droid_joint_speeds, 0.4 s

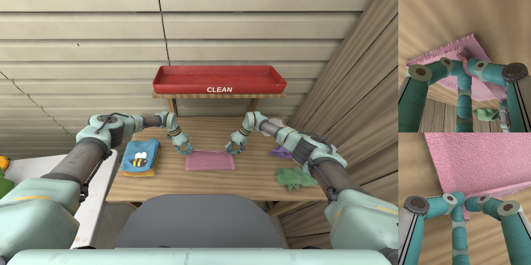R joints 62 29 -78 57 -111 90 123, 545 -178 36, -19 37 -91, 63 76 18, 2, tips 0 -8 144, 1 8 142, -10 -4 143. L joints 75 16 -112 56 -77 68 11, 542 63 37, -20 -37 -91, 98 -1 -21, 0, tips 0 10 144, 5 -3 141, -6 -3 142. Torso joints 426. Base. Head 0 48. Camera 107 -1 699, 66 0 -75, 0 -100 0

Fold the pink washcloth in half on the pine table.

[-0.01, 0.00, 0.00, -0.01, 0.00, 0.00, -0.01, 0.85, 0.000, -0.021, 0.007, 0.029, 0.015, 0.013, -0.027, 0.025, 0.013, 0.00, 0.00, 0.00, 0.00, 0.00, 0.00, 0.00, 0.88, 0.000, 0.052, 0.027, 0.062, -0.035, 0.039, -0.061, -0.035, 0.039, 0.000, 0.000, 0.000, 0.000, 0.00, 0.00]
